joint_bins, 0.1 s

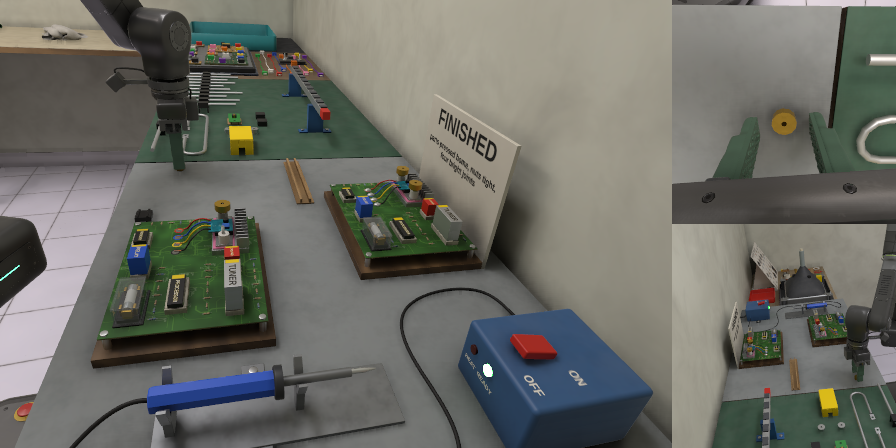R joints -75 45 98 0 37 50, 237 418 27, 0 0 -100, -43 90 0, 42. Torso joints 428. Base. Camera 613 -329 361, -7 86 -51, 99 12 7

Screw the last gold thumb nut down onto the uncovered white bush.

128 129 128 128 127 128 97 128 128 128 128
